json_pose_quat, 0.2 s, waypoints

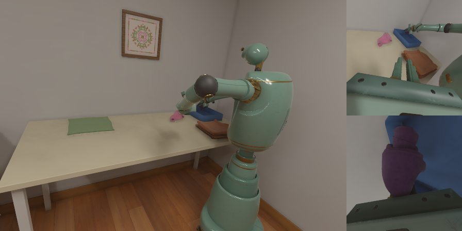R 607 -521 110, 71 -39 -58, -51 28 -81, 11. L 398 170 249, 26 -92 -29, -94 -32 15, 13. Base. Camera -84 1215 564, 47 -82 -31, -84 -53 11
{"right": {"position": [0.607, -0.521, 0.110], "rotation": [0.234, -0.456, 0.764, -0.392], "gripper": 0.011}, "left": {"position": [0.398, 0.170, 0.249], "rotation": [0.397, 0.678, -0.429, 0.447], "gripper": 0.013}, "base": [0.000, 0.000, 0.000]}

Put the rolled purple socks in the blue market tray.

{"right": {"position": [0.622, -0.529, 0.100], "rotation": [0.235, -0.456, 0.763, -0.392], "gripper": 0.008}}
